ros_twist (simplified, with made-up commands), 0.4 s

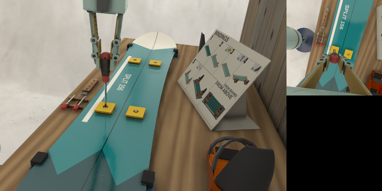R 16 -618 186, 4 2 -100, 9 -100 -2, 31. Base. Camera -764 -834 483, 88 10 -46, 14 -99 7

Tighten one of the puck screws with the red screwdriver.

twist: {linear: {x: 0.002, y: 0.007, z: 0.000}, angular: {x: -0.01, y: 0.00, z: -1.53}}
gripper: {position: 0.023}
cmd_vel: {linear: {x: 0.000, y: 0.000}, angular: {z: 0.000}}
